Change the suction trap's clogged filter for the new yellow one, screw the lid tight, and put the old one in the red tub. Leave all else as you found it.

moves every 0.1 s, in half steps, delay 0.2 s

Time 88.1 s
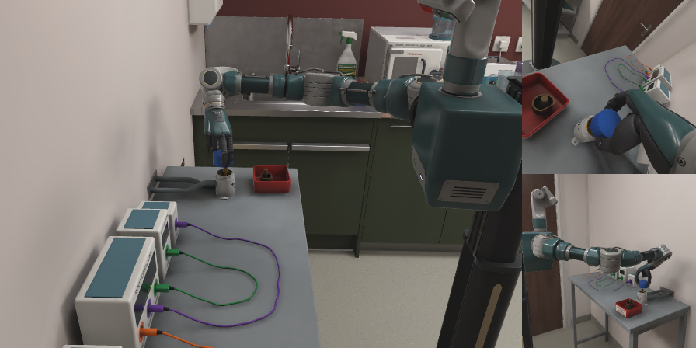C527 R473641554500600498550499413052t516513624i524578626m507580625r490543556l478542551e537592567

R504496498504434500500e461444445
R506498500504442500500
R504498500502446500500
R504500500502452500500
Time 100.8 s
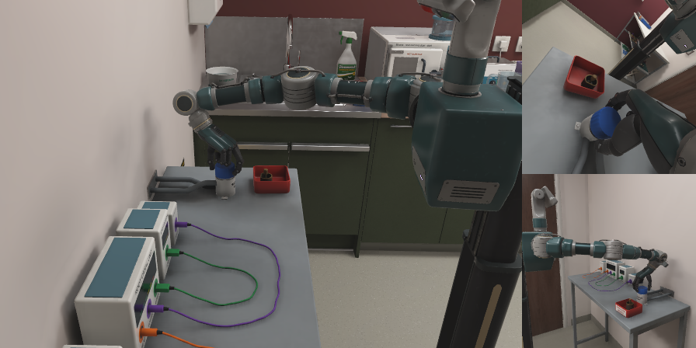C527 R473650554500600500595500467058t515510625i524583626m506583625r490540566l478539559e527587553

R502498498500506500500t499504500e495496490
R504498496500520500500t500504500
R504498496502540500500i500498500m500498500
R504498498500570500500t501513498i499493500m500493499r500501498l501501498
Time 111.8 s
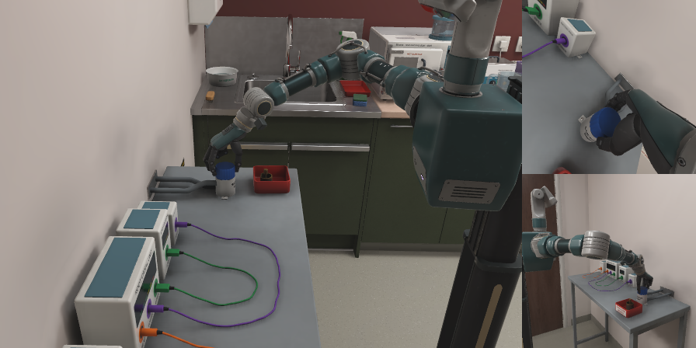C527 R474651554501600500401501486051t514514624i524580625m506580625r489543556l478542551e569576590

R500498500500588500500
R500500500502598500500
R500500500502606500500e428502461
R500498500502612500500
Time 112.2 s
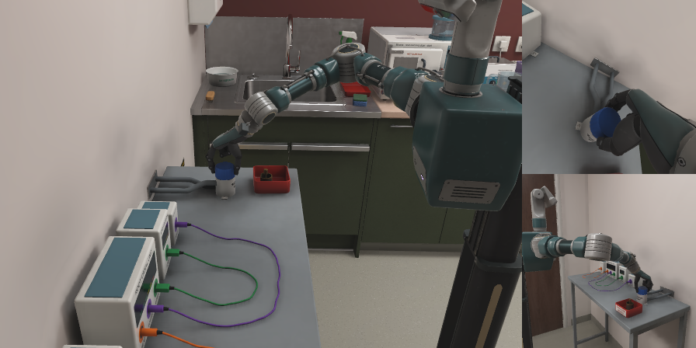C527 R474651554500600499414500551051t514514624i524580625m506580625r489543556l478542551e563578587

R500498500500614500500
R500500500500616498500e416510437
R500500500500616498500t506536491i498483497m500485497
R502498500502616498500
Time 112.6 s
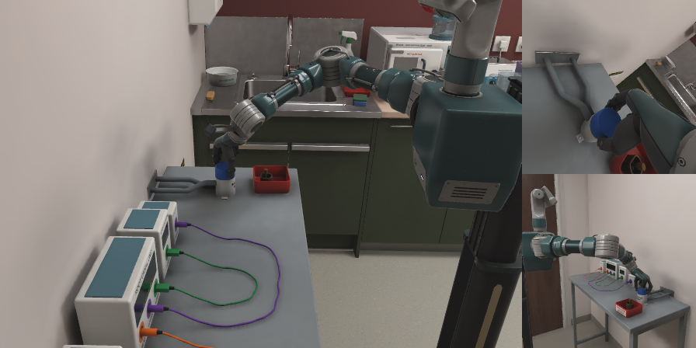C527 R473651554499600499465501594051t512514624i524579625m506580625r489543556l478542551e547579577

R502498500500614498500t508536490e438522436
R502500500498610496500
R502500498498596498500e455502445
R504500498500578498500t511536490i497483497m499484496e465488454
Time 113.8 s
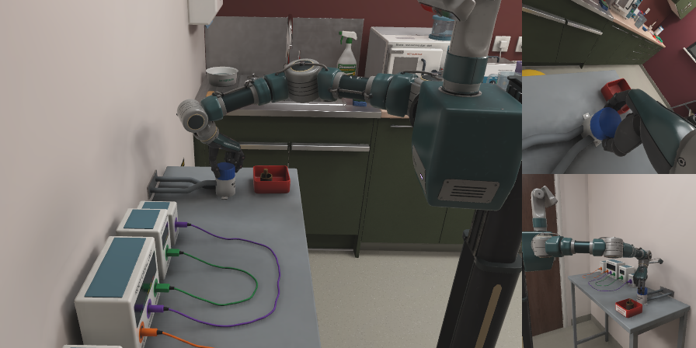C527 R473651554500600500582500557049t504516623i526579625m507580625r489543556l478542551e529583557

Rt520534492i496483497m499485497
Rt512515499i497492499m499493499
R500498500500506500500t499500500i501500500m500501500
R502498500500504500500t500499500i500501500e496492494
R502498498500502500500t501499500i500502500m500502500e496486494
R502498496500500500500t502498500i500502500m500502500e496488494
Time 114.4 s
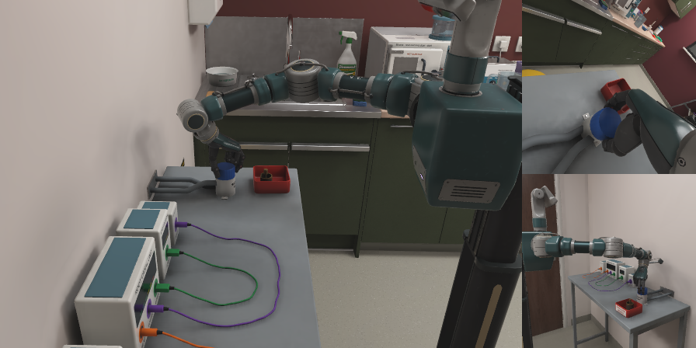C527 R473651554500600500582500557052t502514623i527580625m506582625r489543556l478542551e529582557

R502498496500498500500t502497500i500504500m500504500
R502494498500494500500t507489500i499508500m500509500r500499502l501498502
R502488498500488502500t509487501i498513500m500513500r500498506l500499502e500482500
R502480498502482502500t508485501i498516500m500516500r500499504l501498505e506472504
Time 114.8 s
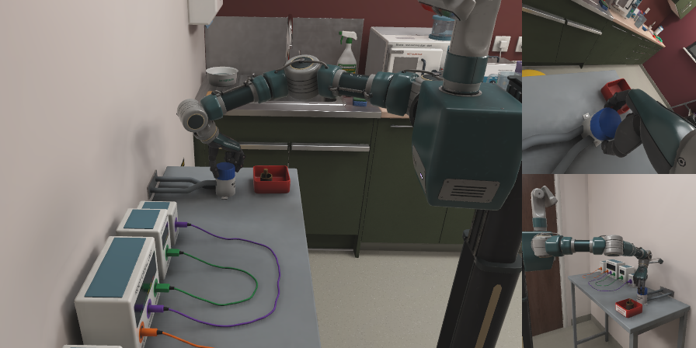C527 R473651554500600500581500558061t505509623i526585626m506587625r489542557l478541552e529580557

R504474496502476502500t505490501i498510500l500500504e504472506
R506470496504470502500m500505500r500500502l500499502
R506464496504466504500t502499500m500499500l500500502
R508464497506464506500r500500502
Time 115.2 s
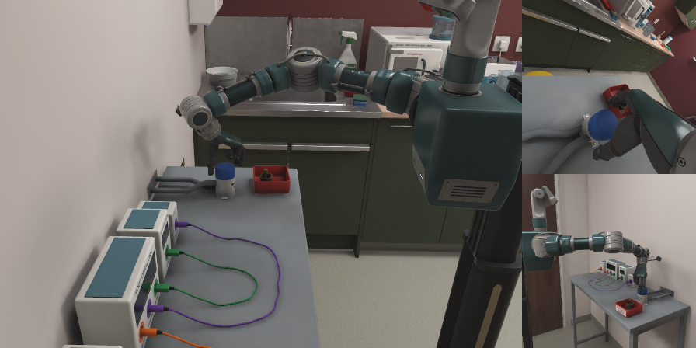C527 R473647554499600501571500571092t513494624i524600626m507602625r490541561l478540556e531574559

R512464495505464508500t501500500m500498500r500500502l501500502
R514466493507464510500r500500502
R518468493509466513500r500500502l501500501
R521470491509468515500l500500501
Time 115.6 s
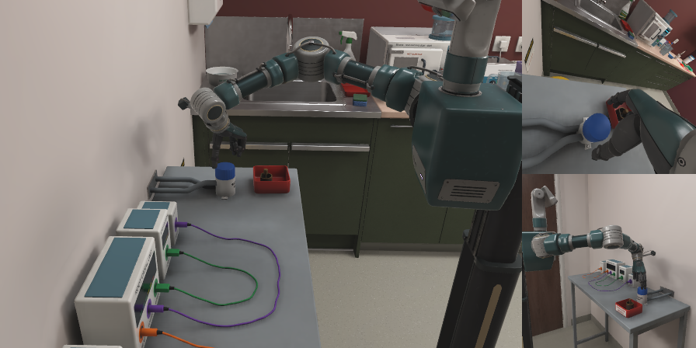C527 R475639553492600504551500586091t515494624i524600626m506600625r490541564l479539558e536568565

R523472491509468517500e534476530
R525472492507468516500r500499501e540474533
R527474492507468518500e542490537
R527476492505472518500
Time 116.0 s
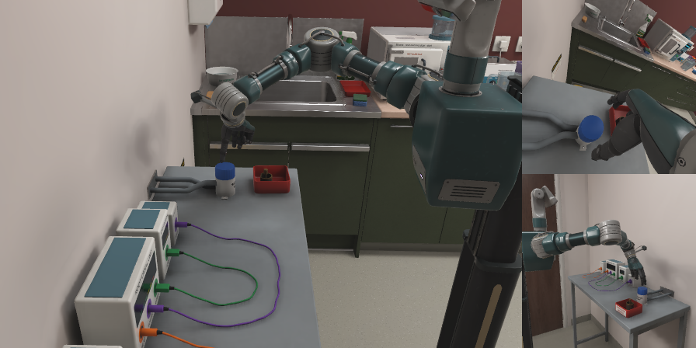C527 R479634552480598507530499596091t515494624i524600626m506600625r490541565l478539559e543563571

R523480491503474516500
R516482493503480512500
R512488493501486510500
R508492497502492506500
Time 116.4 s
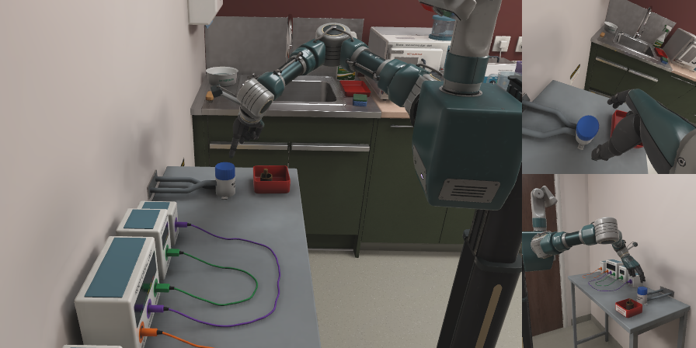C527 R482630551468595504512499599091t515494624i524600626m506600625r490540566l478539559e551562578

hold
hold
hold
hold
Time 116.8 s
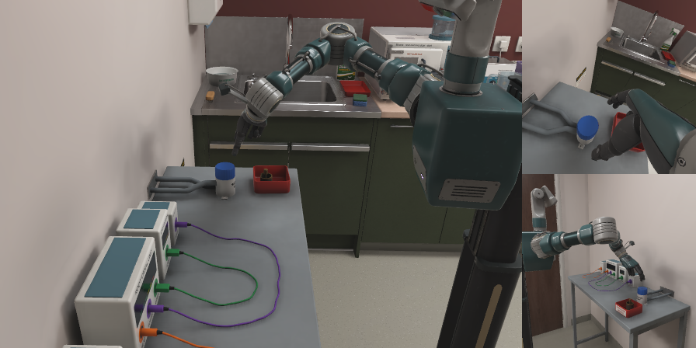C527 R483629551466594504508499600091t515494624i524600626m506600625r490540566l478539559e553562579

hold
hold
R500498500
hold
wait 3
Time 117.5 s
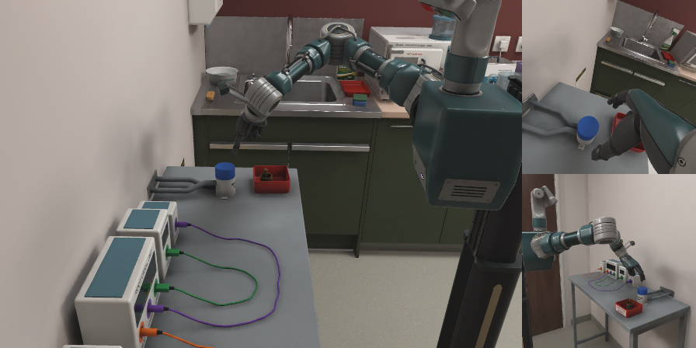C527 R483629551466594504508499600091t515494624i524600626m506600625r490540566l478539559e553562579

hold
hold
hold
hold
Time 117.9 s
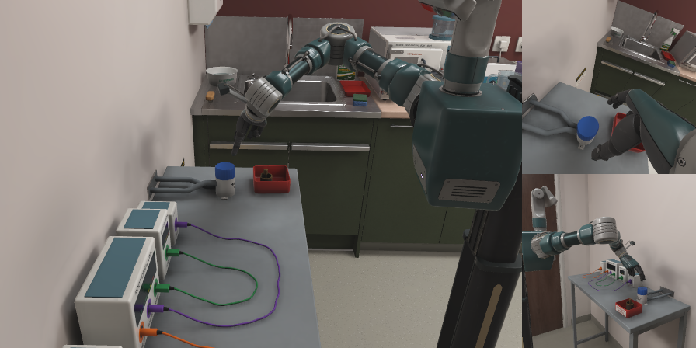C527 R483629551466594504508499600091t515494624i524600626m506600625r490540566l478539559e553562579

hold
hold
hold
hold
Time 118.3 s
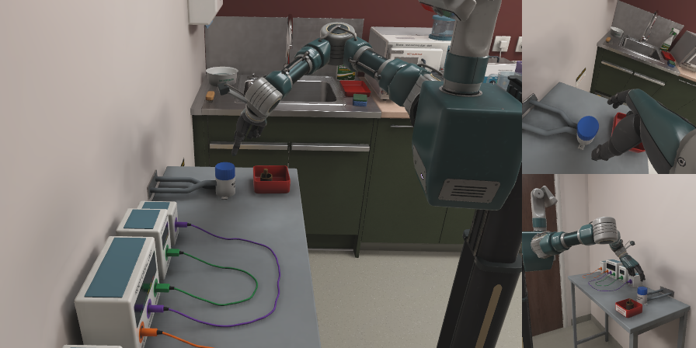C527 R483629551466594504508499600091t515494624i524600626m506600625r490540566l478539559e553562579

done
